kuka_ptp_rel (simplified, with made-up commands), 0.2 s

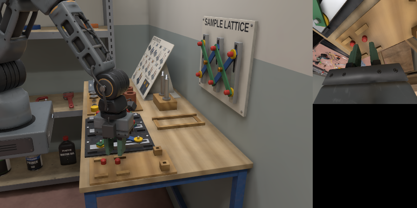R joints 38 27 117 0 36 -100, 375 -247 61, 0 0 -100, 88 -47 0, 24. Torso joints 476. Base. Camera 298 -921 440, 26 90 -34, 96 -28 0

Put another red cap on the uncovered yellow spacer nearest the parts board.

PTP_REL {A1 0.18, A2 0.52, A3 -0.30, A4 0.24, A5 -0.04, A6 -0.74}
